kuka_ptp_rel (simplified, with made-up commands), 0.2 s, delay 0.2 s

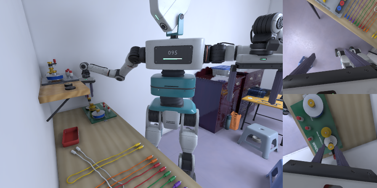R joints -45 37 90 81 48 -109 91, -29 -718 133, 0 0 -100, 33 -94 0, 41. L joints 99 72 -79 123 -76 105 -127, 350 311 318, 0 0 -100, 0 -100 0, 128. Torso joints 389. Base. Camera 935 51 515, -91 -27 -32, -28 96 -3

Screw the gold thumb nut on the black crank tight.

R: PTP_REL {A1 -2.39, A2 -1.06, A3 0.29, A4 1.97, A5 2.71, A6 0.17, A7 -6.71}
